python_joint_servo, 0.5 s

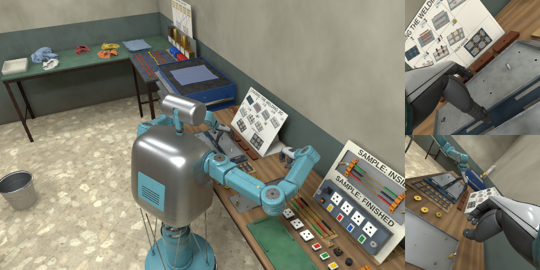R joints 100 106 -74 105 137 -72 -58, 392 -437 192, 15 21 -97, 55 79 26, 22, tips 15 29 124, 22 65 125, 4 65 125. L joints 81 26 -71 108 45 -78 48, 545 26 51, 2 -1 -100, -88 47 -2, 96, tips 15 13 123, 21 -106 124, 4 -106 125. Torso joints 203. Base. Camera -764 -845 1198, 64 51 -57, 61 -79 -4
right.servo_j([1.743, 1.844, -1.291, 1.825, 2.396, -1.263, -1.011])
right.gripper.move(0.022)
right.move_thumb(0.015, 0.029, 0.124)
right.move_index(0.022, 0.065, 0.125)
right.move_middle(0.004, 0.065, 0.125)
left.servo_j([1.418, 0.454, -1.241, 1.883, 0.794, -1.363, 0.838])
left.gripper.move(0.096)
left.move_thumb(0.015, 0.013, 0.123)
left.move_index(0.021, -0.106, 0.124)
left.move_middle(0.004, -0.106, 0.125)
torso.move(0.203)
base.move(0.000, 0.000, 0.000)

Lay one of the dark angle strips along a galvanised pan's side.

right.move_index(0.022, 0.066, 0.125)
left.servo_j([1.460, 0.446, -1.207, 1.892, 0.844, -1.411, 0.832])
left.move_middle(0.004, -0.107, 0.125)
